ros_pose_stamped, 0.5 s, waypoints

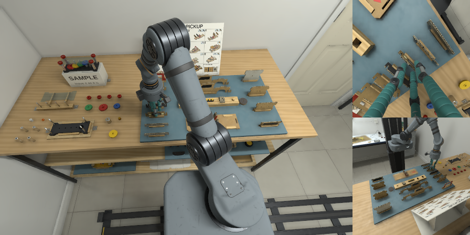R 519 241 62, 0 0 -100, -100 0 0, 28. Base. Camera 10 165 775, 54 -3 -84, -6 -100 0
pose: {position: {x: 0.5191, y: 0.2408, z: 0.0621}, orientation: {x: -0.707, y: 0.708, z: 0.001, w: 0.000}}
gripper: {position: 0.0276}
base: {forward: 0.0000, left: 0.0000, turn_left: 0.000}

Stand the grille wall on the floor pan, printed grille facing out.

pose: {position: {x: 0.5171, y: 0.2409, z: 0.0581}, orientation: {x: -0.702, y: 0.712, z: 0.002, w: -0.001}}
gripper: {position: 0.0075}
